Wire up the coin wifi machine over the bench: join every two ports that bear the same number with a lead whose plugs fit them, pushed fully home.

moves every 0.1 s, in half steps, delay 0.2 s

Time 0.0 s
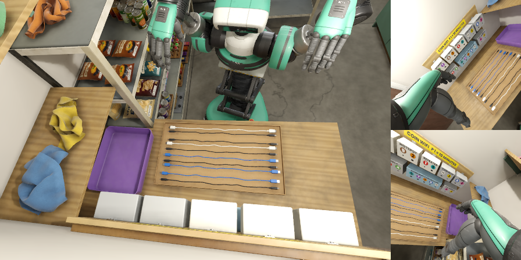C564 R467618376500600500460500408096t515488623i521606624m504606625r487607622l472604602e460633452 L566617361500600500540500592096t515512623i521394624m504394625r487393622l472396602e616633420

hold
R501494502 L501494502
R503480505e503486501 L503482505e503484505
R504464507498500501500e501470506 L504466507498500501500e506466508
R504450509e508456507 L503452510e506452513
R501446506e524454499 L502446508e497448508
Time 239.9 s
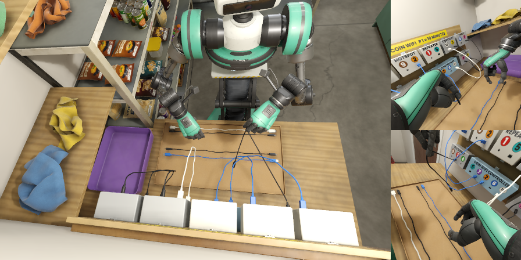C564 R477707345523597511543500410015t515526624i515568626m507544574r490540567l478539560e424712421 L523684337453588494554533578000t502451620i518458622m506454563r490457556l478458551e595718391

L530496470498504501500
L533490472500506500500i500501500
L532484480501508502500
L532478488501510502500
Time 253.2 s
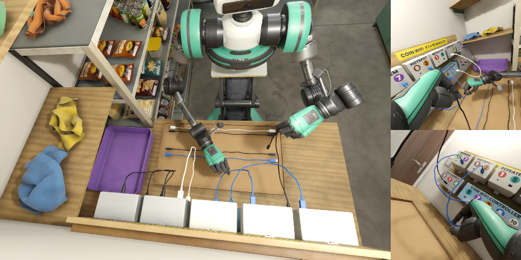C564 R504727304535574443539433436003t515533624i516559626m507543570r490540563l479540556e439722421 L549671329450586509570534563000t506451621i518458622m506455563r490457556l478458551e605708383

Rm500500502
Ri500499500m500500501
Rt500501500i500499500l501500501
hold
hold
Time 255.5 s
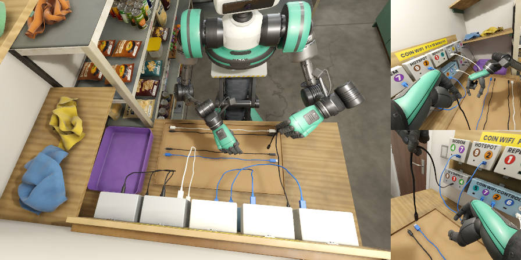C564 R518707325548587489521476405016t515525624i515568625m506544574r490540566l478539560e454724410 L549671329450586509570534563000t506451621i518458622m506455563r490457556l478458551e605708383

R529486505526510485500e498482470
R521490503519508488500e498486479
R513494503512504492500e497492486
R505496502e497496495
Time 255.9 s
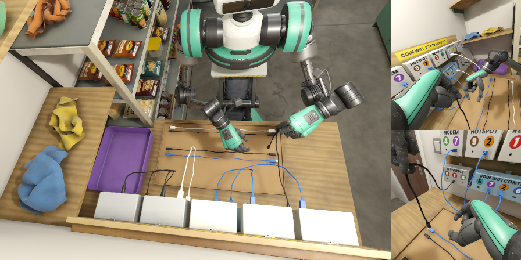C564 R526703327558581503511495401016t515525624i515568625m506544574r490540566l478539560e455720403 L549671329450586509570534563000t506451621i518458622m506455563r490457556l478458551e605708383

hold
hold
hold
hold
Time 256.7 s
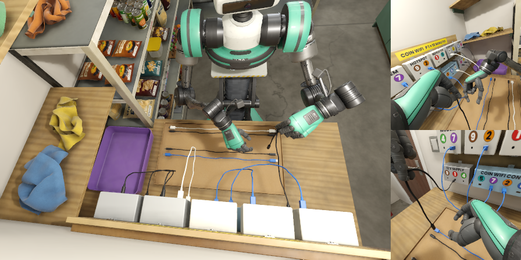C564 R529704327562578505509500400015t515526624i515568625m506544574r490540566l478539560e455719402 L549671329450586509570534563000t506451621i518458622m506455563r490457556l478458551e605708383

R540546505496500491500t500499501m500500501r500500501e494512523
R542546504495498489500r499500500e486508521
R540542505495498489500
R538536504496500491500
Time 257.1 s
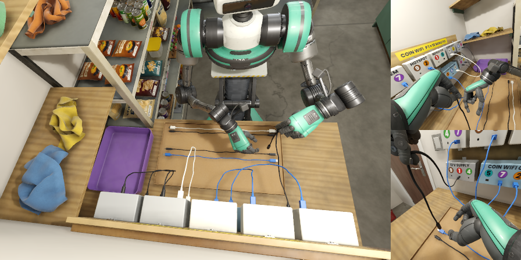C564 R536712328566575504510497401014t515526624i515567625m506543574r490540566l479539560e456722406 L549671329450586509570534563000t506451621i518458622m506455563r490457556l478458551e605708383

R536524505
R533510504499500498500e506500495
R529502504e497494486
R523500502e497492486
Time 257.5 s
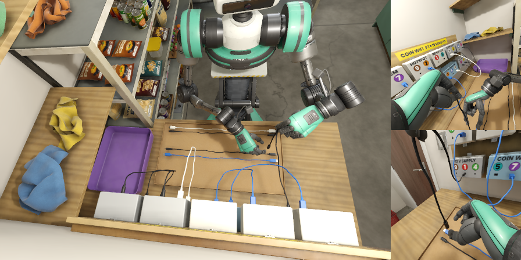C564 R545718329570571503510494401014t515526625i515567625m506544575r490540566l479539560e458724410 L549671329450586509570534563000t506451621i518458622m506455563r490457556l478458551e605708383

R517498503e503496492
R513500503
hold
hold
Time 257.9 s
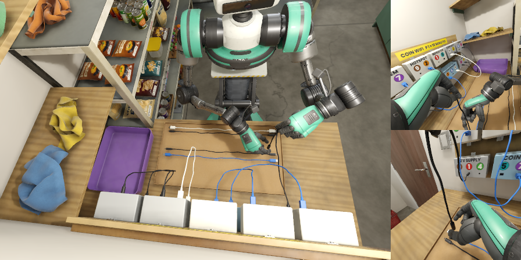C564 R549718329570571503510494401014t515526625i515567625m506544575r490540566l479539560e458723407 L549671329450586509570534563000t506451621i518458622m506455563r490457556l478458551e605708383

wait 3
Rt500506500i500495500
Re490494494
Rt500506500i500495500
Rt500505500i500495500
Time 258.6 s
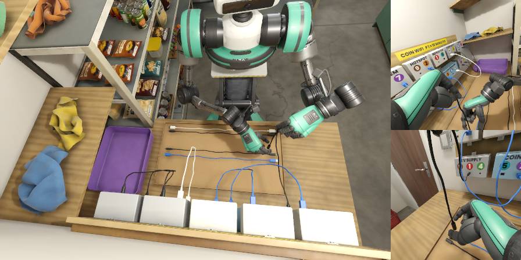C564 R550718329570571503510494401013t515527625i515567625m506544575r490540566l479539560e458723407 L549671329450586509570534563000t506451621i518458622m506455563r490457556l478458551e605708383

Rt500505500i501495500
Rt500505500i501495500
hold
Rt500505498i500495498m500500499r500500499
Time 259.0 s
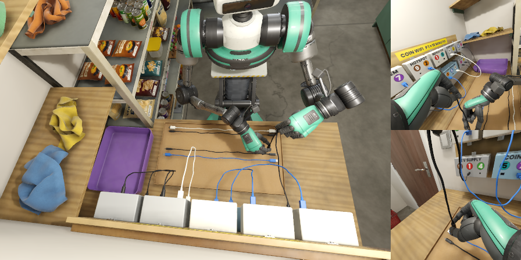C564 R549718329570571503510494401003t515535625i516560626m506544575r490540566l479539560e457722406 L549671329450586509570534563000t506451621i518458622m506455563r490457556l478458551e605708383

Rt501510496i501490496m500500497r500500497l500500498
Rt501513495i502487495
Rm500500497r500500497l501500497
Rm500500497r500500497l501501497
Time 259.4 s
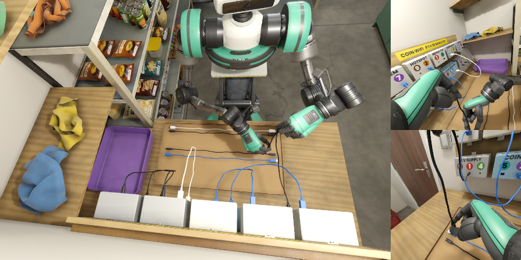C564 R549718329570571503510494401000t515536625i516558625m506544574r490540565l479539559e457722406 L549671329450586509570534563000t506451621i518458622m506455563r490457556l478458551e605708383

Rm500500497r500500497
Rm500500497r500500497l500500498
Rt502512496m500500497r500500497l500500498
hold
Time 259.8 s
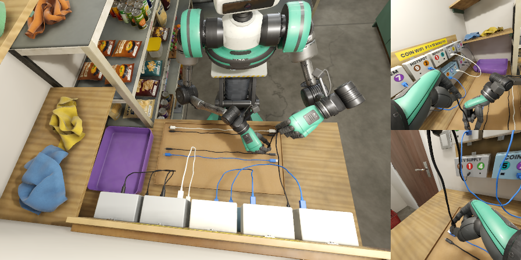C564 R549718329570571503510494401000t515537624i516558625m506544570r490540561l479540555e457722406 L549671329450586509570534563000t506451621i518458622m506455563r490457556l478458551e605708383

Rm500500497r500501497l500501498
hold
Rm500500497l500501498
hold
Rm500501498r500501499l500501499
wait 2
Rm500500499r500502499 L508504498t510494499i500502499
L517510494
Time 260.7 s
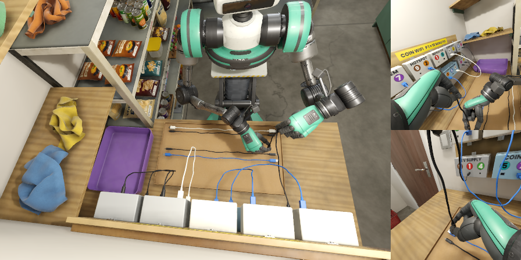C564 R550718329570571503510494401000t515537624i516558625m507545563r490541557l478541551e457722406 L549671329450586509570534563000t506451621i518458622m506455563r490457556l478458551e605708383

L530518489500502500500e502508508
L539524485500504500500e505508511
L543530483500504500500e521504516
L545532482500504500500e542498522
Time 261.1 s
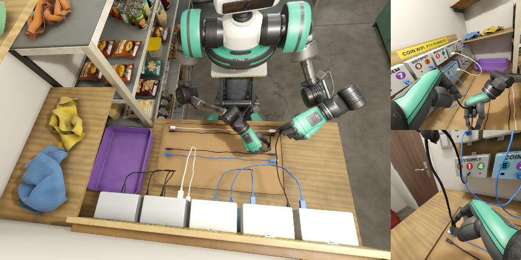C564 R549718329570571503510494401000t515537624i516558625m507545563r490543556l478541551e457722406 L552673328450586509570534563000t506451621i518458622m506455563r490457556l478458551e605709384

L543534483e537498522
L537538484
R500498500 L530540485
L528542484
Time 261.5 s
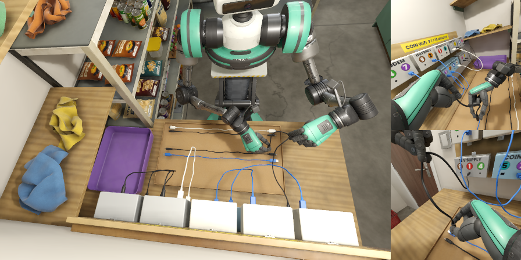C564 R550718329570571503510494401000t515537624i516558625m507545563r490543556l478541551e457722406 L561680324450586511572534561000t506451621i518458622m506455563r490457556l478458551e611709388

L526538485t509503501i499494502m500500502r500501502l500501501
L525534488t509518503i497479504m500501503r500502507l501501503
L518524491t508528504i497469504m500501510r500502506l501502507
L511514495t509531504i496464504m500500506l500502505
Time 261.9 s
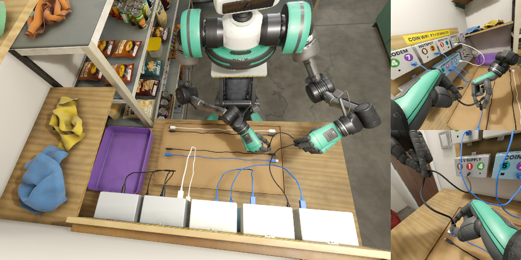C564 R549718329570571503510494401000t515537624i516558625m507545563r490543556l478541551e457722406 L568689321450586511571534561000t506451621i518458622m506455563r490457556l478458551e613711391

Lt511538505i496458505m500500506r500500502l500501502
Lt512544506i495452506m500500504r500500502l500500502
Rt503512496 Lt514551506i495446506m500501503
Lt513555506i494444507r500500502
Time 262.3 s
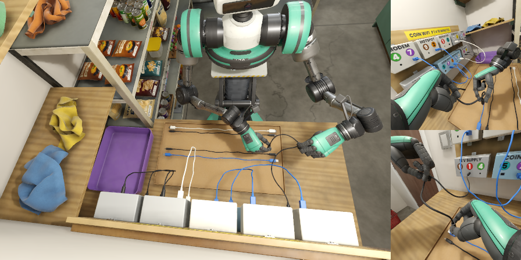C564 R550718329570571503510494401000t515537624i516558625m507545563r490543556l478541551e457722406 L571693319450586511571534561000t508450616i519457616m506456571r490459562l478461557e614711392

L500500500t518557505i495441507r500500502l500500501
Lt519557505i494438508l500500501
L500498500t519557505i494436507
L503494501t516557504i494434506r500500501
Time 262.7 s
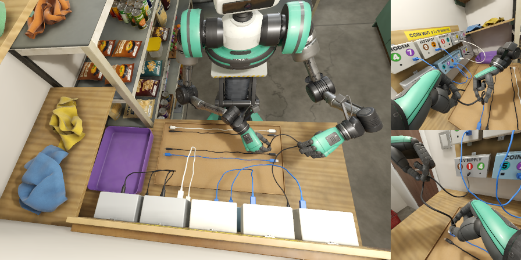C564 R550718329570571503510494401000t516536624i516558625m507545563r490543556l478541551e457722406 L570693319450586511571534561000t510455616i520461615m506456574r490459565l478460558e614711392

L510488502t511557504
L516480501
L523468502t510556503i494433505
L530460503t506511499i499483499
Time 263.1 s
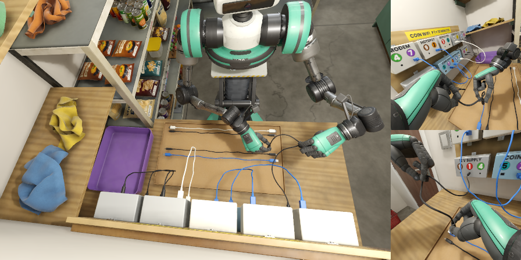C564 R550718329570571503510494401000t516536624i516558625m507545563r490543556l478541551e457722406 L571692319450586511571534561000t510457619i519461617m506457574r490459566l478460559e614711392

L532460502t498479501i501520502
L529464504t496474501i501526502e522474491
L521470503t496481500i501517501e527476496
L514480502e524482499
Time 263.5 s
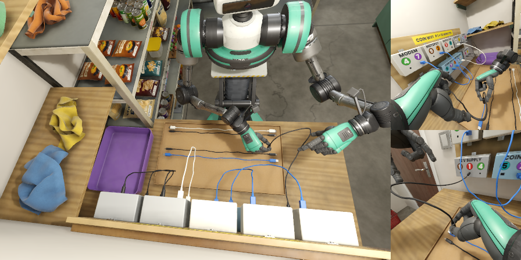C564 R550718329570571503510494401000t516537624i516558625m507545563r490543556l478541551e457722406 L577684320450586511571534561053t519500625i514408625m506457574r490459566l478460559e617707389

L507492501t499496500i500503500e513490500
L502496499
hold
hold
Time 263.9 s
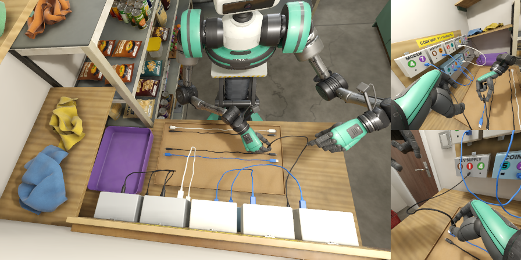C564 R550718329570571503510494401000t516537624i516558625m507545563r490543556l478541551e457722406 L581680320450586511571534561026t515481625i515425626m506457574r490459566l478460559e621703389

hold
hold
hold
hold
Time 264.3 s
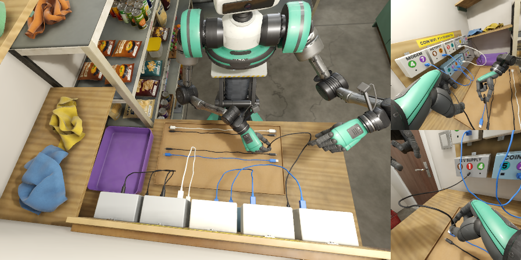C564 R550718329570571503510494401000t516537624i516558625m507545563r490543556l478541551e457722406 L581680320450586511571534561025t515481624i515426625m506457574r490459566l478460559e621703389

hold
hold
hold
hold
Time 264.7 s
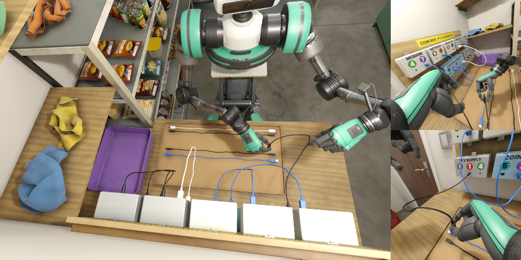C564 R550718329570571503510494401000t516537624i516558625m507545563r490543556l478541551e457722406 L581680320450586511571534561025t515481624i515426625m506457574r490459566l478460559e621703389

hold
hold
R497480499498498501500
R496458496496494506500
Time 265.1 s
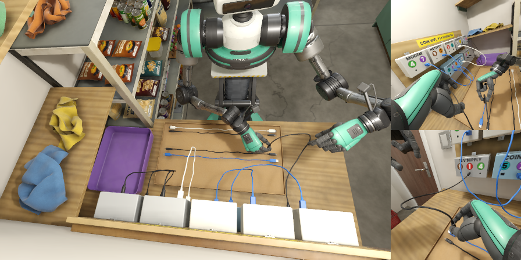C564 R550718329570571503510494401000t516537624i516558625m507545563r490543556l478541551e457722406 L581680320450586511571534561025t515481624i515426625m506457574r490459566l478460559e621703389

R488446490492486515500
R483446484487480522500
R478452482484476526500
R478458482484476526500
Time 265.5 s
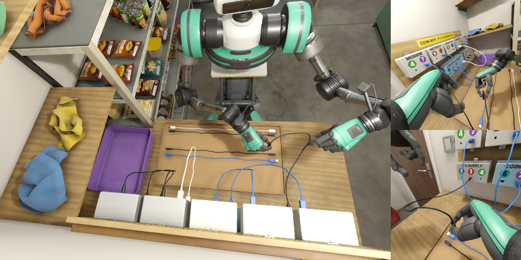C564 R548711328566575504515492402000t516537624i516558625m507545563r490543556l478541551e457719401 L581680320450586511571534561025t515481624i515426625m506457574r490459566l478460559e621703389

R478464482484476526500
R478466482484476526500
R475466481484476526500
R472466480484476526500
